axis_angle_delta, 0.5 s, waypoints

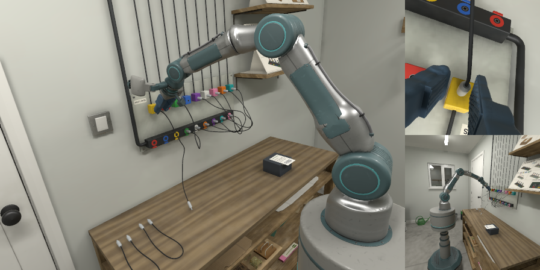R 804 65 457, 73 -1 -69, 2 100 0, 26. Base. Camera -81 679 716, 67 -66 -35, -72 -69 -9

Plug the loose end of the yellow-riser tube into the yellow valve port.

position: -9.8 0.9 -1.4; rotation: 0.11 -0.63 0.77 0.5; gripper: 5.2
base: 0.0 0.0 0.0
